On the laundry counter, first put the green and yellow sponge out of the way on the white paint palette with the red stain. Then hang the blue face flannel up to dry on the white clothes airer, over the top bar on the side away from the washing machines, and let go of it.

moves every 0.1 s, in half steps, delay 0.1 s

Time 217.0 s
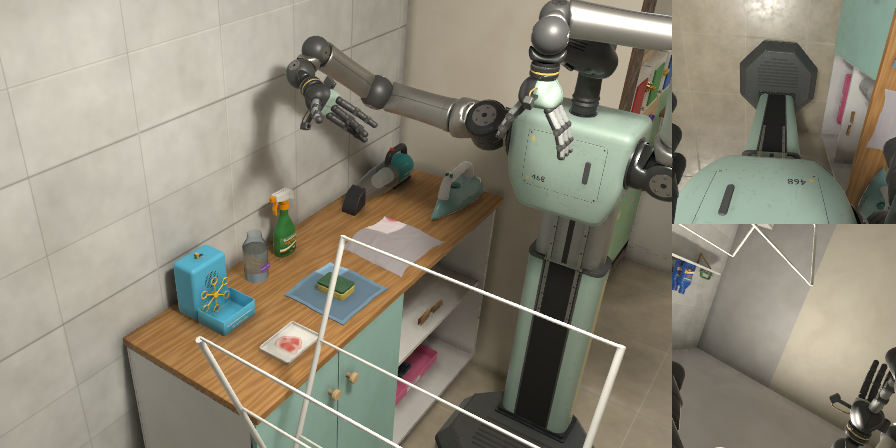C531 R504669638542529414574545550126t500424645i523602629m500574647r477602629e534680738 L611658604500600500419500559126t500576645i523426647m500426647r477426647e688601604

R466620513541520530500e509486512
R467616523539514529500e509484510
R469610533539512529500e508486508
R473600540538510527500
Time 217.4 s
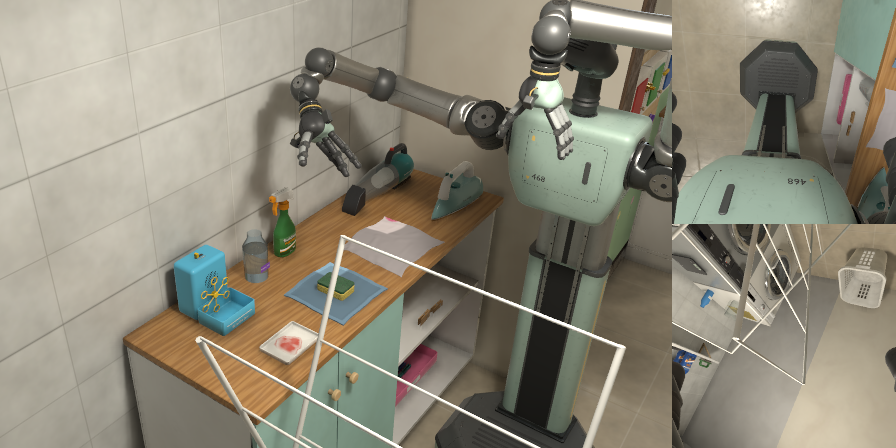C531 R495697642521560423570545555126t500424645i523602629m500574647r477602629e537676742 L612658605500600500419500559126t500576645i523426647m500426647r477426647e688601604

R477586545536506526500
R480580551535504524500
R483568552533502522500e502494501
R485562552530500519500
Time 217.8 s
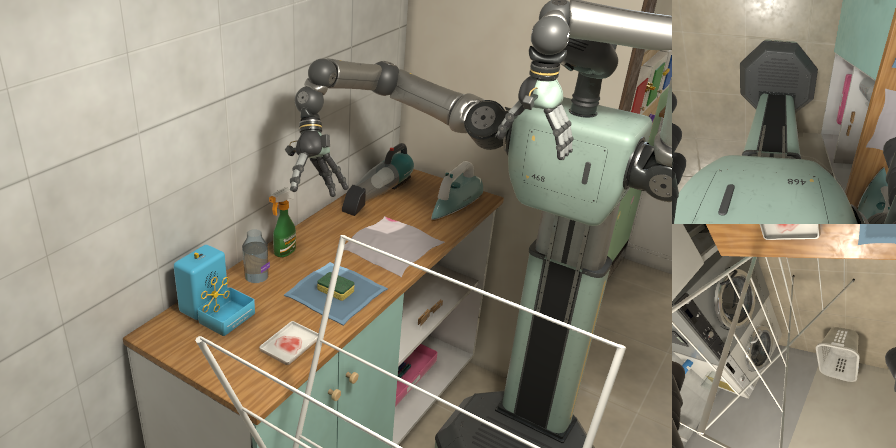C531 R489716653505581442564542564126t500424645i523602629m500574647r477602629e540672744 L612658605500600500419500559126t500576645i523426647m500426647r477426647e688601604

R486554549527500518500
R488544549527500516500
R491536546524498514500e499498498
R494530541522498513500
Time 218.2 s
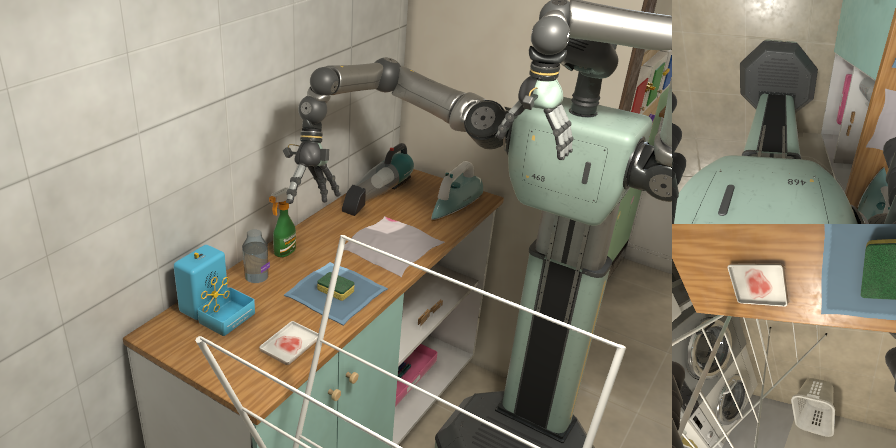C531 R485728664494591459559536572126t500424645i523602629m500574647r477602629e541670745 L612658605500600500419500559126t500576645i523426647m500426647r477426647e688601604

R495526536520498511500
R496520532517498508500
R497516528512498507500
R499510521510498506500
